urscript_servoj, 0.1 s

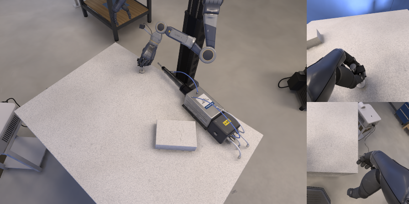R joints 59 79 -78 125 63 -97 79, 399 -191 1111, -17 16 -97, 93 -29 -21, 73, tips 15 3 124, 21 91 126, 4 91 125, -13 91 122, -28 91 108. L joints 40 41 -94 110 0 -87 107, 479 64 988, 26 -34 -90, -82 -58 -2, 6, tips 17 -35 124, 20 -54 125, 3 -57 125, -12 -51 122, -28 -53 109. Torso joints 692. Camera 999 769 1849, -37 -41 -83, -75 66 0
servoj([1.0251, 1.3740, -1.3537, 2.1764, 1.1058, -1.6966, 1.3798]) # right
rq_move(62) # right
set_thumb([0.015, 0.003, 0.124]) # right
set_index([0.021, 0.091, 0.126]) # right
set_middle([0.004, 0.091, 0.125]) # right
set_ring([-0.013, 0.091, 0.122]) # right
set_little([-0.028, 0.091, 0.108]) # right
servoj([0.6988, 0.7171, -1.6426, 1.9239, -0.0045, -1.5156, 1.8595]) # left
rq_move(239) # left
set_thumb([0.017, -0.035, 0.124]) # left
set_index([0.020, -0.054, 0.125]) # left
set_middle([0.003, -0.057, 0.125]) # left
set_ring([-0.012, -0.051, 0.122]) # left
set_little([-0.028, -0.053, 0.109]) # left
set_torso([0.692])

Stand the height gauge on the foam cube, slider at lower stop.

servoj([1.0246, 1.3736, -1.3548, 2.1759, 1.1045, -1.6962, 1.3797]) # right
rq_move(61) # right
set_ring([-0.012, 0.091, 0.122]) # right
set_little([-0.028, 0.093, 0.108]) # right
servoj([0.7151, 0.7011, -1.6693, 1.9000, -0.0226, -1.4857, 1.8669]) # left
rq_move(255) # left
set_thumb([0.015, -0.050, 0.119]) # left
set_index([0.020, -0.049, 0.124]) # left
set_middle([0.004, -0.051, 0.122]) # left
set_little([-0.028, -0.054, 0.109]) # left
